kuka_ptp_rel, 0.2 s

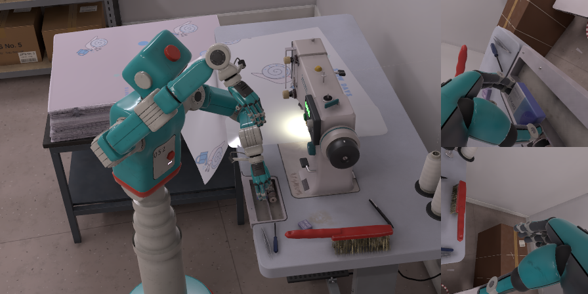R joints 144 -4 -84 40 -88 100 -136, 386 22 1160, 0 0 -100, 100 0 0, 63, tips 10 -8 81, 14 69 82, 3 70 83, -8 70 80, -19 69 68. L joints 23 57 -29 131 47 -67 3, 319 144 790, 12 12 -99, -71 71 0, 41, tips 10 -6 82, 15 -57 83, 4 -57 82, -6 -26 39, -14 -26 35. Torso joints 266. Camera 1215 -1021 2114, -52 59 -62, 77 63 -6

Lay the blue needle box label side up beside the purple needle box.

L: PTP_REL {A1 9.88, A2 -8.47, A3 -4.10, A4 -9.39, A5 0.07, A6 -4.06, A7 -3.61}
L: GRIP(26.6)
